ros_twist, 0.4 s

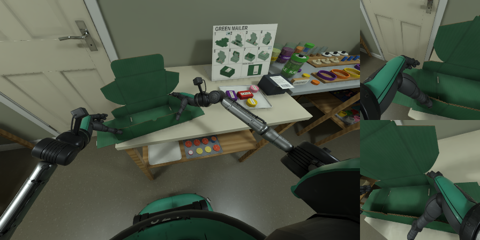R 530 -56 50, -17 81 -56, 98 10 -15, 96, tips 11 -36 106, 21 131 106, 4 131 108, -12 130 104, -31 125 83. L 478 200 59, 43 -53 -73, -78 -62 0, 96, tips 14 16 122, 21 -105 124, 4 -107 125, -13 -108 121, -28 -106 101. Base. Head -11 45. Camera 137 -16 476, 59 -14 -79, -19 -98 3

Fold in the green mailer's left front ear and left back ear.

right_twist: {linear: {x: 0.000, y: 0.000, z: 0.000}, angular: {x: 0.00, y: 0.00, z: 0.00}}
right_gripper: {position: 0.096}
right_thumb: {thumb_x: 0.004, thumb_y: -0.001, thumb_z: -0.002}
right_index: {index_x: 0.000, index_y: 0.000, index_z: 0.000}
right_middle: {middle_x: 0.000, middle_y: 0.000, middle_z: 0.000}
right_ring: {ring_x: -0.003, ring_y: 0.000, ring_z: 0.000}
right_little: {little_x: 0.000, little_y: 0.000, little_z: 0.000}
left_twist: {linear: {x: 0.048, y: -0.027, z: -0.010}, angular: {x: -0.05, y: 0.01, z: -0.23}}
left_gripper: {position: 0.096}
left_thumb: {thumb_x: 0.000, thumb_y: 0.013, thumb_z: -0.007}
left_index: {index_x: 0.000, index_y: 0.012, index_z: 0.005}
left_middle: {middle_x: 0.000, middle_y: 0.005, middle_z: 0.002}
left_ring: {ring_x: 0.001, ring_y: 0.012, ring_z: 0.004}
left_little: {little_x: 0.000, little_y: 0.011, little_z: 0.007}
cmd_vel: {linear: {x: 0.000, y: 0.000}, angular: {z: 0.000}}
head: {pan: 0.00, tilt: 0.00}
